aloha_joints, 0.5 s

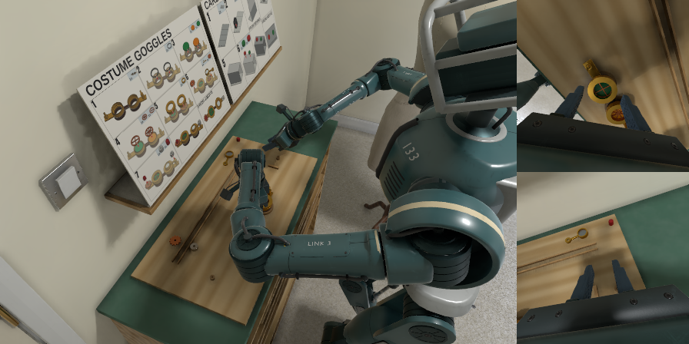R joints 58 57 -85 110 22 -59 -102, 529 -267 85, 68 -6 -73, -8 -100 0, 34. L joints 73 17 -90 84 74 -83 -66, 463 27 79, -1 -1 -100, 71 -70 0, 67. Torso joints 443. Base. Camera 196 625 911, 27 -65 -71, -92 -39 0
[1.267, 0.289, -1.575, 1.470, 1.299, -1.449, -1.153, 0.61, 1.014, 1.001, -1.492, 1.917, 0.380, -1.025, -1.780, 0.31, 0.443, 0.000, 0.000, 0.000]

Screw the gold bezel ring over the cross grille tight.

[1.206, 0.291, -1.489, 1.481, 1.227, -1.505, -0.107, 0.61, 1.015, 1.002, -1.491, 1.919, 0.382, -1.027, -1.782, 0.31, 0.442, 0.000, 0.000, 0.000]
